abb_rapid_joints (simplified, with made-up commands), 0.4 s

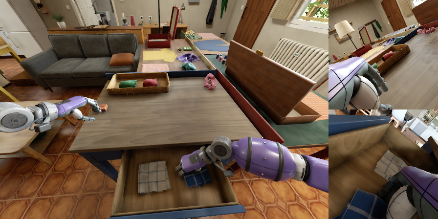R joints 62 58 -72 111 82 -45 -55, 331 -131 685, 0 0 -100, -5 100 0, 47, tips 15 16 125, 23 78 125, 6 77 126, -10 40 66. L joints 113 81 -101 110 87 -17 4, 535 271 907, 25 -27 -93, -85 39 -34, 26, tips 15 -26 124, 21 -67 126, 4 -68 125, -13 -68 122. Torso joints 384. Base. Head -5 45. Camera 182 -7 1266, 70 -6 -71, -9 -100 0
T_ROB_R: MoveAbsJ [62.0,58.0,-72.4,111.3,81.8,-44.7,-55.3], v10, fine, tool0;
T_ROB_R: g_MoveTo 46.8;
T_ROB_R: Set_thumb [15.2,15.9,124.6];
T_ROB_R: Set_index [23.4,77.9,125.2];
T_ROB_R: Set_middle [6.2,77.4,125.5];
T_ROB_R: Set_ring [-10.3,39.8,66.3];
T_ROB_L: MoveAbsJ [113.3,80.6,-100.7,110.5,87.2,-17.0,4.2], v10, fine, tool0;
T_ROB_L: g_MoveTo 26.1;
T_ROB_L: Set_thumb [14.5,-26.5,124.4];
T_ROB_L: Set_index [21.2,-67.4,125.6];
T_ROB_L: Set_middle [4.0,-67.8,124.8];
T_ROB_L: Set_ring [-12.7,-67.6,121.6];
Set_torso [384.2];
Set_base [0.0,0.0,0.0];
Set_head [-5.0,45.0];

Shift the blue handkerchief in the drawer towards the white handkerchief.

T_ROB_R: MoveAbsJ [61.4,57.4,-72.6,110.0,81.8,-44.1,-56.3], v20, fine, tool0;
T_ROB_R: g_MoveTo 46.7;
T_ROB_R: Set_thumb [15.3,15.6,124.6];
T_ROB_R: Set_index [23.4,77.5,125.9];
T_ROB_R: Set_middle [6.2,77.5,125.5];
T_ROB_R: Set_ring [-10.3,39.4,65.5];
T_ROB_L: MoveAbsJ [113.3,80.5,-100.7,110.4,87.2,-17.0,4.3], v10, fine, tool0;
T_ROB_L: g_MoveTo 26.2;
T_ROB_L: Set_thumb [15.2,-25.8,124.4];
T_ROB_L: Set_middle [3.9,-68.4,125.1];
T_ROB_L: Set_ring [-12.7,-67.3,122.0];
Set_base [-0.1,0.0,0.0];
Set_head [-5.0,45.2];
